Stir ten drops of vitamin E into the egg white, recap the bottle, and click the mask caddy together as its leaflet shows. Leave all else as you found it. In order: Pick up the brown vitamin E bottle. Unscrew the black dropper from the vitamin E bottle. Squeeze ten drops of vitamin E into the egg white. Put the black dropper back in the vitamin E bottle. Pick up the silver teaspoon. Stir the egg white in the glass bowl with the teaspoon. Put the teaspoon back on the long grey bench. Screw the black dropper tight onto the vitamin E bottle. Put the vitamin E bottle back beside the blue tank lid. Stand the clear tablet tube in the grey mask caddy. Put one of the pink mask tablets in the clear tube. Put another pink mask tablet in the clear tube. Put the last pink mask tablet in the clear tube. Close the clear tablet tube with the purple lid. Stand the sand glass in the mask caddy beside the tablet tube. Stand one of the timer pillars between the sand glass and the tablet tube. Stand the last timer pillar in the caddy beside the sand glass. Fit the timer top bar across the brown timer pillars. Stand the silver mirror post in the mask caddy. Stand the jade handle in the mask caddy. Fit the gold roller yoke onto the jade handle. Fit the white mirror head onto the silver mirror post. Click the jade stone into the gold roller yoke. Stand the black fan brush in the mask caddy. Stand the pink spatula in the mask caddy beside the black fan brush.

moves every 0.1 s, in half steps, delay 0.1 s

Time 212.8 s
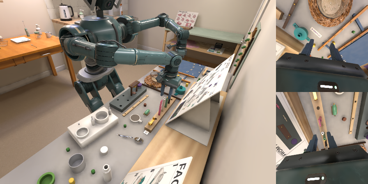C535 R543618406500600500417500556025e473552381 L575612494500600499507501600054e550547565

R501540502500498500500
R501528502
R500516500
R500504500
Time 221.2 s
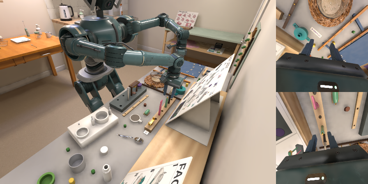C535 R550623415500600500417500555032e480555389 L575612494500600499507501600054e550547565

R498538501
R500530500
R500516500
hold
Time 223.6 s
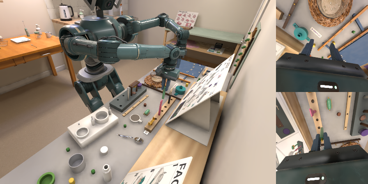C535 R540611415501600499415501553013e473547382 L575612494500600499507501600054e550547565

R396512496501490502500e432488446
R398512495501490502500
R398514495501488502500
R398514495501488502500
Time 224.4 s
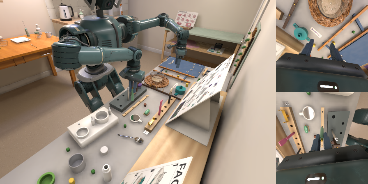C535 R495616413500600499408500538013e442545362 L575612494500600499507501600054e550547565

R435526497501492502500e453510488
R463528498
R486528501
R498518501
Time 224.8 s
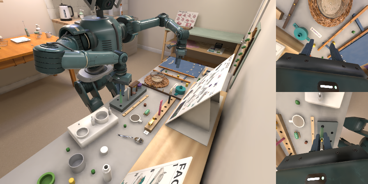C535 R481621413500600500406500533013e431548359 L575612494500600499507501600054e550547565

R500506500
hold
hold
hold
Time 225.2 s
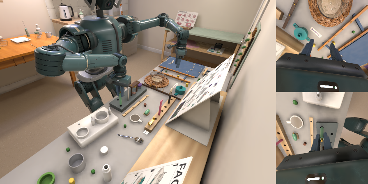C535 R481623413500600500406500533013e432549359 L575612494500600499507501600054e550547565

R500502500
R500508500
R500512500
R500510500
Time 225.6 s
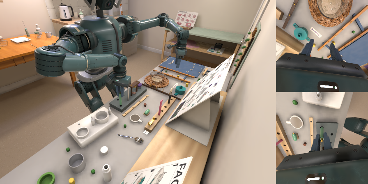C535 R481625413500600500406500533013e432550359 L575612494500600499507501600054e550547565

R501510502
R501510502
R500510500
R500512500
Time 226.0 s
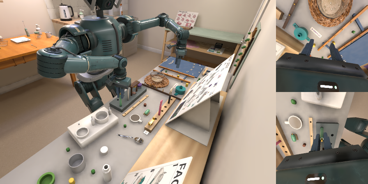C535 R481627413500600500406500533013e433551359 L575612494500600499507501600054e550547565

R500512500
R500510500
R500510500
R500512500
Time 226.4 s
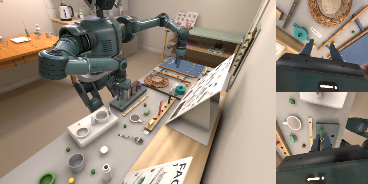C535 R481629413500600500406500533013e433552359 L575612494500600499507501600054e550547565

R500512500
R500510500
R500510500
R500508500
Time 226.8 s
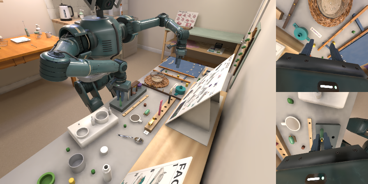C535 R481632413500600500406500533013e434554359 L575612494500600499507501600054e550547565

R500500500
hold
hold
hold
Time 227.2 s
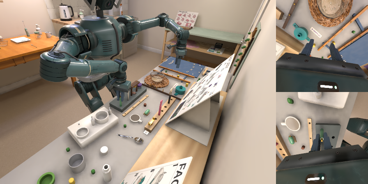C535 R481632413500600500406500533013e434554359 L575612494500600499507501600054e550547565

hold
hold
R500500500500500500514
hold
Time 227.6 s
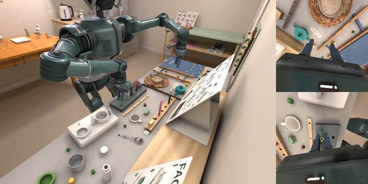C535 R481632413500600500406500533013e434554359 L575612494500600499507501600054e550547565

hold
hold
hold
R502490499
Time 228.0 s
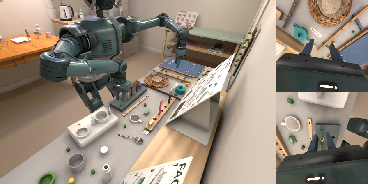C535 R481632413500600500406500533027e434554359 L575612494500600499507501600054e550547565

R502476499
R500456500
R502436499498500501540
R518444487500486500540
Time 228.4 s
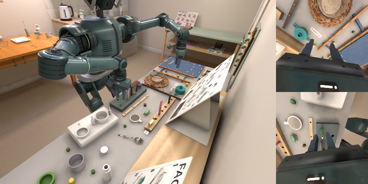C535 R481624413500600500406500533027e432549359 L575612494500600499507501600054e550547565

R538472471500466500540
R553494460500456500532
R556500458500452500500
R557502456500450500500e522500506
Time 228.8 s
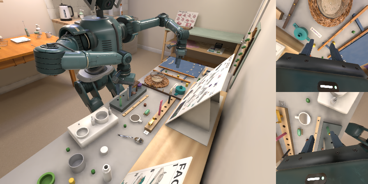C535 R488618407500600500401500513059e432548359 L575612494500600499507501600054e550547565

R557504456500450500500e525500506
R557504456500452500500e525502506
R557504456500452500500e529502508
R559504458500450500500
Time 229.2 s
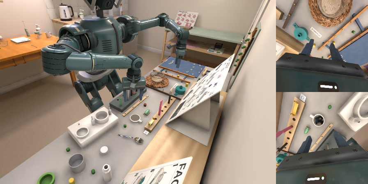C535 R501619398500600500403500475073e437548360 L575612494500600499507501600054e550547565

R559504458500450500500
R557504456502452499500
R557506456500452497500
R553510460499452498500
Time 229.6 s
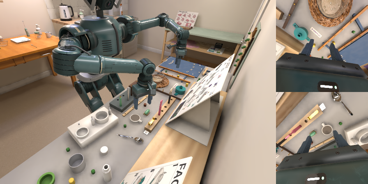C535 R514620388499600500419500442073e444550362 L575612494500600499507501600054e550547565

R543516467500454500500
R532524476500466500500
R522534483499484498500
R514538489
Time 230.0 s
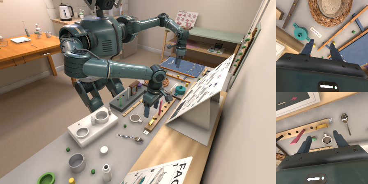C535 R523623380499600500442500419073e451554365 L575612494500600499507501600054e550547565

R506536495
R502524499500500500500
hold
hold
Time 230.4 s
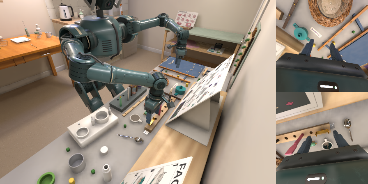C535 R525630379500600500443500418073e453558366 L575612494500600499507501600054e550547565

hold
hold
R498510501500500500490
R498520501
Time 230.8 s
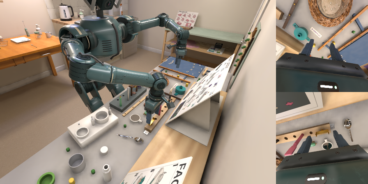C535 R525631379500600500443500418073e453558366 L575612494500600499507501600054e550547565

R498530501500498500500
R497536500
R497532500
R498522501
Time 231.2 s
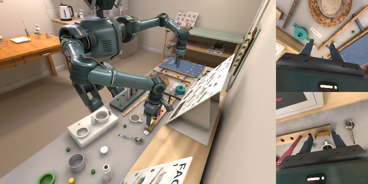C535 R525637379500600500444500417063e454561366 L575612494500600499507501600054e550547565

R498510501
hold
R500500500
R502500499500500500460
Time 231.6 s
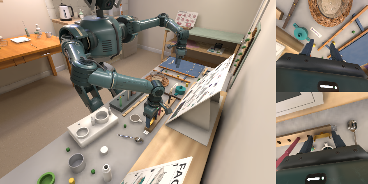C535 R524640379500600500444500417063e454562366 L575612494500600499507501600054e550547565

R500500500500500500460
R500500500500500500460
R500500500500500500460
R500500500500500500490
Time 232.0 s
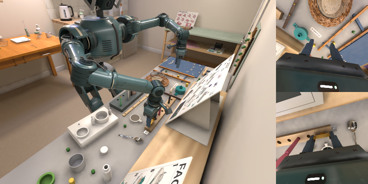C535 R525640379500600500444500417050e454562366 L575612494500600499507501600054e550547565

R500500500500500500490
R500500500500500500490
hold
hold
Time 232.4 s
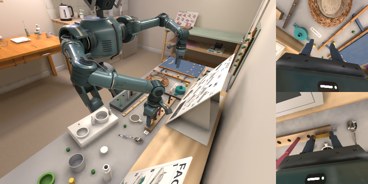C535 R525640379500600500444500417050e454562366 L575612494500600499507501600054e550547565

hold
hold
R500488500 L500500493499508498529
R498472501 L498498484498518497500
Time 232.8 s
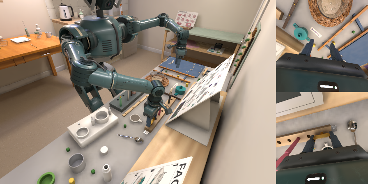C535 R524640379500600500444500417049e454562366 L575612494500600499508501600054e550547565

R493450500e488468494 L493496470498536494500e503500498
R483434498 L490496457498552491500e511492474
R468426497 L491496442499568488500
R449428496 L488494428499580486500
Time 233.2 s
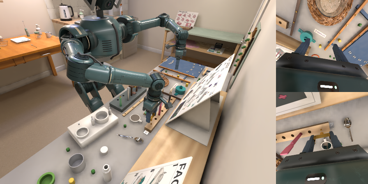C535 R523630379500600500444500417049e451556365 L574612488503600497533502595082e551546561

R436436496500500500500 L484494426500586483500
R429444496 L486492425501588482500
R426456496 L486492425503588480500e513488448
R429470496 L486492422504588479500e510484444
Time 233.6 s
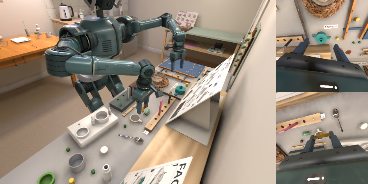C535 R509615379501600499444500417049e437550360 L570610472512599492583495555083e555545551

R445484497 L485494424507588477500e508484438
R464492499 L485492424509588476500
R484498499 L486492422511588474500
L488494424515586474500
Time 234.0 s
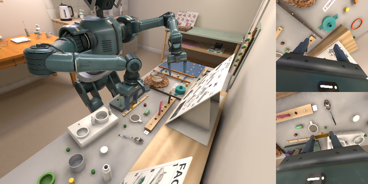C535 R497611378500600500444500417049e425548358 L567609455521597485597478491083e557541537

R500500500 L486494425517586472500
L485492424515584471500
L485492424519582468500e490484434
R500500500 L486492425521582469500e485482431
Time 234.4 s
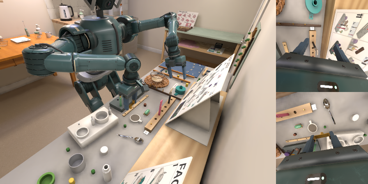C535 R497610378500600500444500417049e424548358 L563607436531593478557464426083e556539519

L486494425525582466500
L486496425526580465500
L484498426526578465500
L484500429526574465500
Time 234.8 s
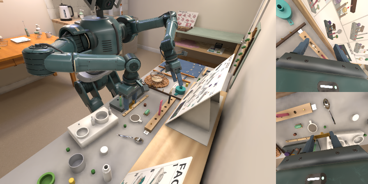C535 R497611378500600500444500417049e424548358 L560606421538589474501471404083e552537507

L487502440524564469500
L490502450521550474500
L495502466514534482500
L495502481507520490500
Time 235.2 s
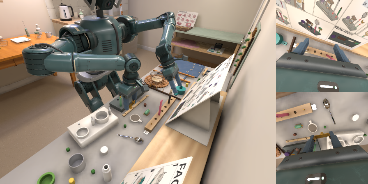C535 R497611378500600500444500417049e424548358 L557606407544584469450495413083e547537495

L498500491504510495500
L500500497502502499500
hold
hold
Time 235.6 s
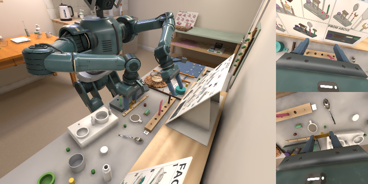C535 R497611378500600500444500417049e424548358 L557607405546583468442501419083e546537493

hold
B497497500
B492491500
B487485500
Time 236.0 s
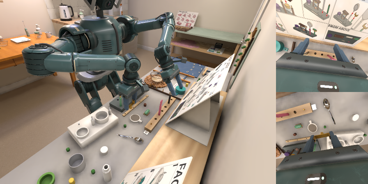C535 R496611378500600500444500417049e424548358 L556607405546583468442500418083e545537492

B482479500
B477474500
B474470500
L498498501 B472468500
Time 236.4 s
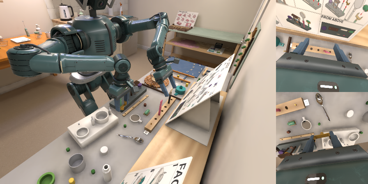C535 R485611375500600500444500417049e413548355 L545607402546583468442500418083e534537489

B470467500
B470466500
B471466501
B473469501
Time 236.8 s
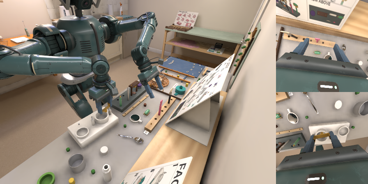C535 R466611370500600500444500417049e393548350 L526607397546583468442500418083e515537485

B475472500
B479476500
B483481500
B488487500
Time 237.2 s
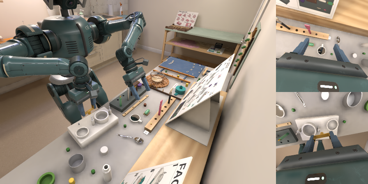C535 R449610366500600500444500417049e377548346 L509606393546583468442500418083e499537480

B494493500
hold
hold
hold
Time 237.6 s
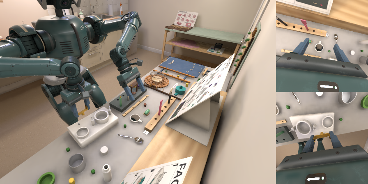C535 R445611364500600500444500417049e372548344 L504607391546583468442500418083e494537479

hold
hold
hold
L500512500
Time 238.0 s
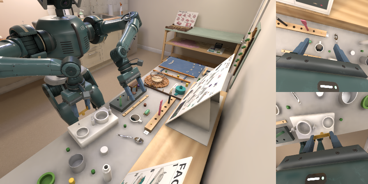C535 R445611364500600500444500417049e373548344 L505607391546583468442500418083e494537479

L503528500
L503554500
L504574499
L506586501
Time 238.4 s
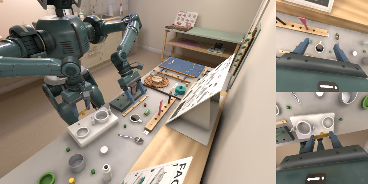C535 R445611364500600500444500417049e372548344 L505613391546583468442500418083e494540478

L506588501
L504580502
L501568502
L503548500
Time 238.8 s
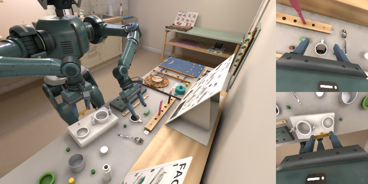C535 R445611364500600500444500417049e372548344 L506632392546583468442500418083e495551475

L500532500
L500516500
hold
L500500500
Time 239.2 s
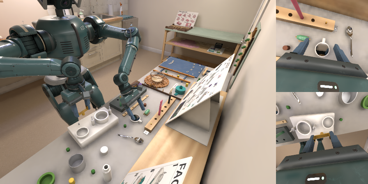C535 R445611364500600500444500417049e372548344 L506640392546583468442500418083e494556473

hold
hold
L491504502500498500490
L483512500
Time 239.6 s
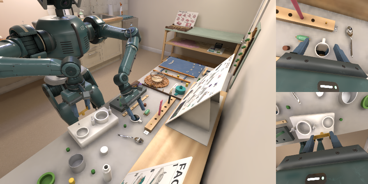C535 R445611364500600500444500417049e372548344 L506640392546583468442500418083e494556473

L482526499500498500500
L486534501
L491532502499498498500
L496524501
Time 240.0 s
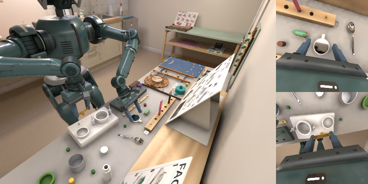C535 R445611364500600500444500417049e372548344 L502645392546583469444500417073e493560472

L500512500
hold
hold
L500500500500500500460
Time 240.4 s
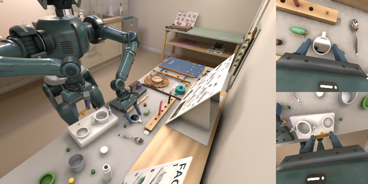C535 R445611364500600500444500417049e372548344 L502648392547583468444500417073e492562471

L500500500500500500460
L500500500500500500460
L500500500500500500460
L500500500501500502490
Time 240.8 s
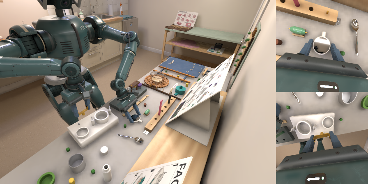C535 R445611364500600500444500417049e372548344 L502648392547583468444500417059e492562471

L500500500501500502490
L500500500500500500490
hold
hold
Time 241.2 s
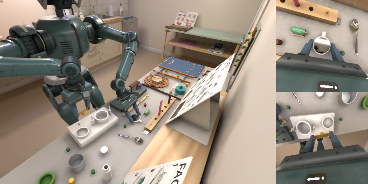C535 R445611364500600500444500417049e372548344 L502648392546583469444500417058e492562471

hold
hold
hold
hold
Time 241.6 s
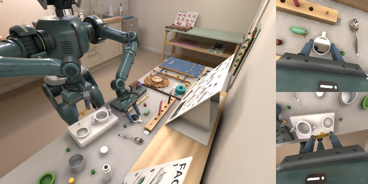C535 R445611364500600500444500417049e372548344 L502648392547583469444500417058e492562471

L500484500
R501500502 L500462500
R510498513 L500432503
R522496529 L500412510
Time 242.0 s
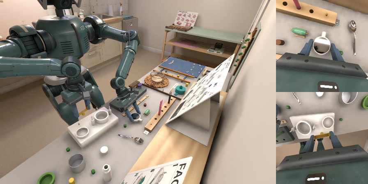C535 R445611364500600500444500417049e373548344 L502644392546583469444500417058e493559472

R540494553 L506416538
R554492575 L511432567
R563492583 L516448588e528444579
R564490584 L518460597
